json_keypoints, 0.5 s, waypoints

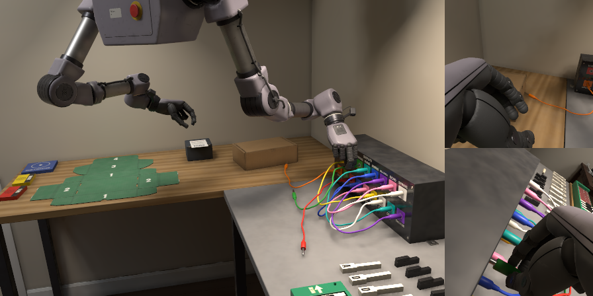R 406 -433 138, 6 -7 -100, -69 -72 0, 6, tips 14 35 124, 21 56 125, 5 55 125, -12 43 56, -28 40 51. L 257 132 253, 10 -66 -75, -97 8 -21, 22, tips 15 -28 124, 22 -65 125, 5 -66 125, -11 -40 66, -27 -38 59. Base. Camera -804 -907 596, 73 61 -29, 62 -78 -6
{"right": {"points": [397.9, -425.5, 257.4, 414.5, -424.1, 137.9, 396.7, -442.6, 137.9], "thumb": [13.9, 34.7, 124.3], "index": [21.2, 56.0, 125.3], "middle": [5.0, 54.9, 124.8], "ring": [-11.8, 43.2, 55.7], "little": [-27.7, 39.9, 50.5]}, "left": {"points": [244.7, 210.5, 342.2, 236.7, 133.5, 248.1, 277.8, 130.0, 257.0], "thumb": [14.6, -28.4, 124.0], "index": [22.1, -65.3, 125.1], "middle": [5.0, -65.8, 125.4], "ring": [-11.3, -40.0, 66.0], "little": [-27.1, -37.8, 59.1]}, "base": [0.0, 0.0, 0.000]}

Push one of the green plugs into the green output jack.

{"right": {"points": [397.8, -424.6, 255.8, 413.2, -425.7, 136.4, 399.4, -440.1, 136.4], "thumb": [18.2, 56.4, 115.2], "index": [19.7, 43.0, 119.8], "middle": [5.0, 45.2, 119.7], "ring": [-11.7, 43.2, 55.7], "little": [-27.5, 39.9, 50.5]}, "left": {"points": [245.6, 209.8, 342.3, 237.6, 132.8, 248.2, 278.8, 129.3, 257.2], "thumb": [14.4, -28.5, 124.7], "index": [22.0, -65.3, 125.1], "middle": [5.0, -66.5, 124.5], "ring": [-11.3, -40.0, 66.1], "little": [-27.2, -38.1, 58.6]}, "base": [0.0, 0.1, 0.000]}
